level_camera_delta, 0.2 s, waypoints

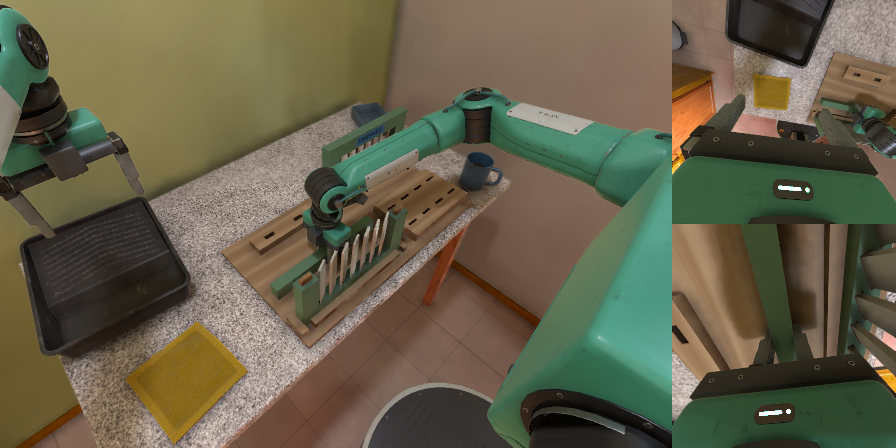R -3 671 517, 1 100 0, 69 0 -72, 26. L -330 349 348, 0 100 0, 69 0 72, 110. Camera 701, 2 74 68, 100 -3 0

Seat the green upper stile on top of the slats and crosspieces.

R500491500500500500475 L500500500500500500500
